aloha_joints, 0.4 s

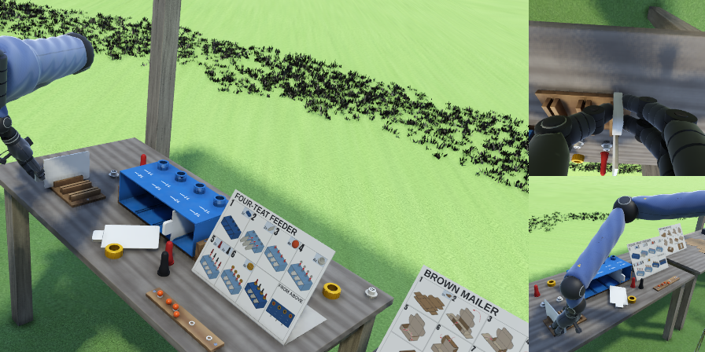R joints 84 -11 -124 75 -71 -25 118, 797 177 79, 45 -23 -87, 45 89 0, 6, tips 0 -14 176, 15 14 177, -15 15 177. Torso joints 883. Base. Camera -798 -1081 1093, 88 22 -43, 31 -94 14
[1.467, -0.191, -2.157, 1.302, -1.232, -0.433, 2.052, 0.04, 0.000, -0.014, 0.176, 0.015, 0.014, 0.177, -0.015, 0.015, 0.177, 0.883, 0.000, 0.000, 0.000]

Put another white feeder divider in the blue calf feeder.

[1.514, -0.162, -2.115, 1.402, -1.295, -0.435, 2.111, 0.00, 0.000, 0.012, 0.162, 0.015, -0.005, 0.169, -0.015, -0.004, 0.168, 0.883, 0.000, 0.000, 0.000]
